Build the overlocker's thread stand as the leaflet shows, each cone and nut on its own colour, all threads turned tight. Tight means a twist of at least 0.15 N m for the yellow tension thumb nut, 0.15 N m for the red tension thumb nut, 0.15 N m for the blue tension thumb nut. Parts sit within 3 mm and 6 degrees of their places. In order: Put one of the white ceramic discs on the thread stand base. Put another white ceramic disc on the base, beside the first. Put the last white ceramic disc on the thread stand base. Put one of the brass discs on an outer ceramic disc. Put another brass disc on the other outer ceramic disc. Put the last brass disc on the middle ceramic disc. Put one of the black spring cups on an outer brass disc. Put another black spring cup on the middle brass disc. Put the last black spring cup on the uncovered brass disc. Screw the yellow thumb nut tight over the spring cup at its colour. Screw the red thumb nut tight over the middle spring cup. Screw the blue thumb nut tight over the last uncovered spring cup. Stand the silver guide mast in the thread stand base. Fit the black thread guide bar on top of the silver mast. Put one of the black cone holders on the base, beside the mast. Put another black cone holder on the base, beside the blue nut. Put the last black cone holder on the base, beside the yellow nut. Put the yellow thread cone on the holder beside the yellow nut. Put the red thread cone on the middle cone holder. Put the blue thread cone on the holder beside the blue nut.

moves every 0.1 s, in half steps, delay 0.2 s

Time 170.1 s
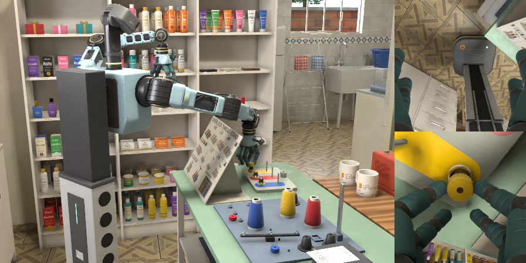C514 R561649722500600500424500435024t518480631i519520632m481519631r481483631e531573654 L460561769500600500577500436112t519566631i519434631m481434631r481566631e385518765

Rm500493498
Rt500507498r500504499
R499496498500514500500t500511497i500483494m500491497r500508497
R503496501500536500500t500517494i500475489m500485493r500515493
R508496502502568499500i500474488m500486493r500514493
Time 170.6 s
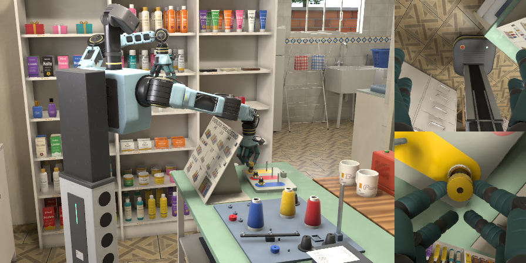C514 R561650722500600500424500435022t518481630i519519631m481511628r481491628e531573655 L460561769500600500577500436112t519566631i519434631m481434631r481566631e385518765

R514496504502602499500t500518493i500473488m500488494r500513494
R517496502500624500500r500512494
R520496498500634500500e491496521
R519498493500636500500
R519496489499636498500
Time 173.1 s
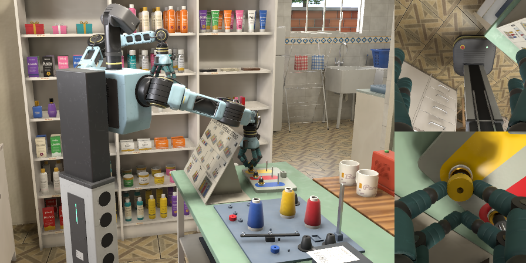C514 R561650715500600500580500440021t518482631i519518631m481507627r481495626e533576645 L460561770500600500577500436112t519566631i519434631m481434631r481566631e385518765

R492498507500562500500
R492496507500564500500
R494496506502552499500
R497498502502530499500
hold
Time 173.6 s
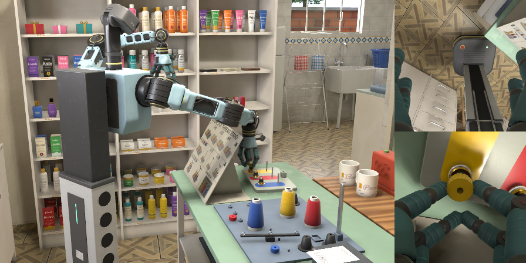C514 R560650717500600500541500409021t518482631i519518631m481507627r481495626e533577647 L460561769500600500577500436112t519566631i519434631m481434631r481566631e385518765

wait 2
Ri499473487
R497496499500502500500t501509497i499486495m500494497r500506497
Rt500499500i500500501m500501500r500501500
Rt500498500i500502500m500502500r500498500
Rt500496500i500504500m500504500r500496500
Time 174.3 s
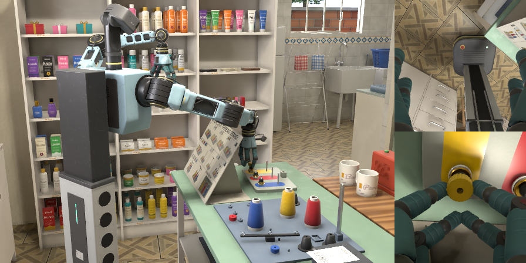C514 R560650717500600500530500404021t517482631i519518631m481507627r481495626e532577647 L460561770500600500577500436112t519566631i519434631m481434631r481566631e384518765

Rt500494500i500506499m500510501r500487502
Rt501494500m500512503r500485503
Rt501498500i500503500m500512503r500486503
Rm500508502r500491502
Rm500505501r500494501
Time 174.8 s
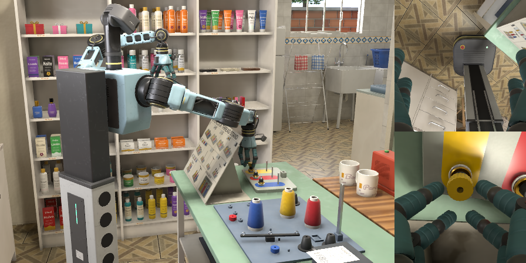C514 R560649717500600500529500404034t517475631i519525631m481516628r481485628e532577647 L460561769500600500577500436112t519566631i519434631m481434631r481566631e385518765

Rm500503501r500497501
Rm500502501r500498501
hold
Rm500501500
hold
Re503484505
Re507472512
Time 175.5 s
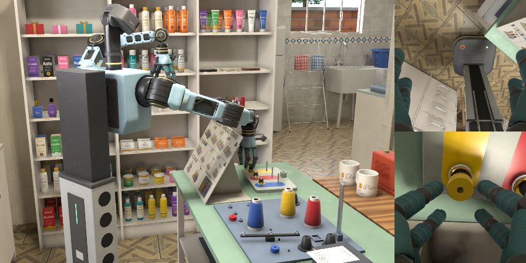C514 R560649717500600500529500404035t518475631i519526631m481525631r481475631e532577647 L460561769500600500577500436112t519566631i519434631m481434631r481566631e385518765

R499498498e509462516
Re507458512
Re507458519
Re504458519
Re500456521
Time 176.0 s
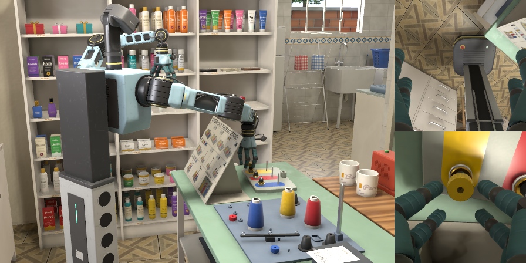C514 R559650717500600500529500404035t518475631i519526631m481525631r481475631e534571648 L460561769500600500577500436112t519566631i519434631m481434631r481566631e385518765

hold
hold
hold
hold
R499476498
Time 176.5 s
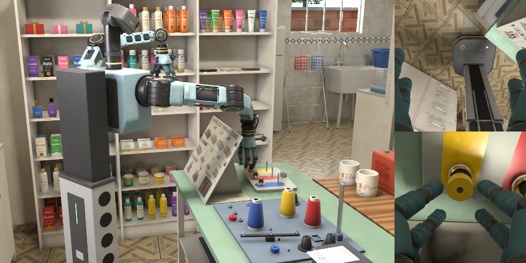C514 R560650717500600500529500404035t518475631i519526631m481525631r481475631e535563651 L460561769500600500577500436112t519566631i519434631m481434631r481566631e385518765

R498452497t500499500i500501500m500501500r500498500
R498418497e509460483
R496396493e509448476
R497384479m500501500e509442464
R497386458498504501500e510450446
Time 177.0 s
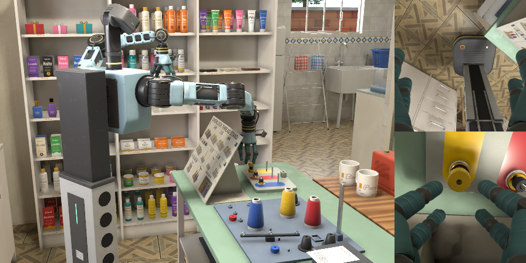C514 R560642717500600500529500404036t518474631i519526631m481526631r481474631e536559649 L460561770500600500577500436112t519566631i519434631m481434631r481566631e385518765

R498404429498508501500e510462421
R500426403498512501500e507474404
R498452385498514501500e501486393
R500474375499516503500
R499490371498518504500
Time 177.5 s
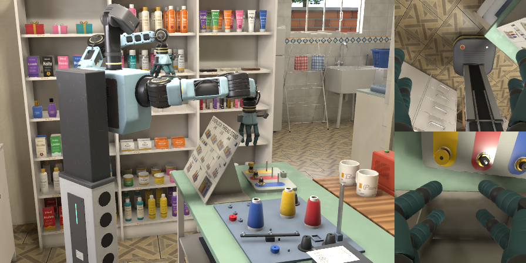C514 R560619706501600501525501403037t518474631i519527631m481526631r481473631e538548633 L460561770500600499577500436112t519566631i519434631m481434631r481566631e385518765

R498498369497520502500
R498500372497522502500
R498500372498522501500
R497498370498524501500
R496498369498524501500
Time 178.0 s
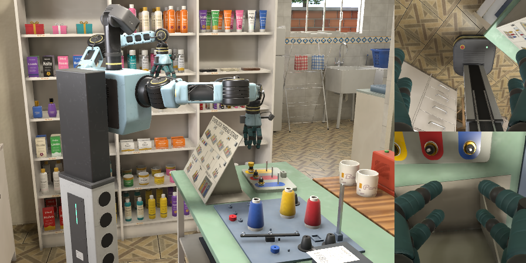C514 R560616677501600501510501401037t518474631i519527631m481527631r481473631e533551605 L461561769500600500577500436112t519566631i519434631m481434631r481566631e385518765

R494500370497524502500
R490500372497524502500
R486500372498524501500e418536425
R483500371498522501500e412536431
R475500373498522501500e408534440
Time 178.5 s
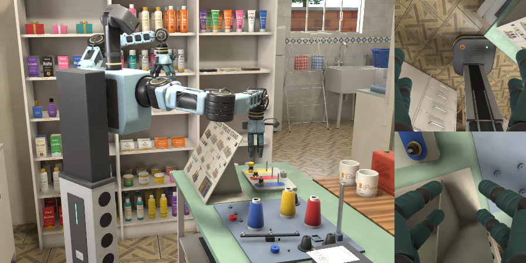C514 R559616648500600501492501400037t518474631i519527631m481527631r481473631e518559582 L460561769500600500577500436112t519566631i519434631m481434631r481566631e385518765

R468500373496522500500e405528448
R455498378496522500500e397522453
R443500385497520502500e388520458
R423504399498520501500e381500465
R410508416498518501500e377482472
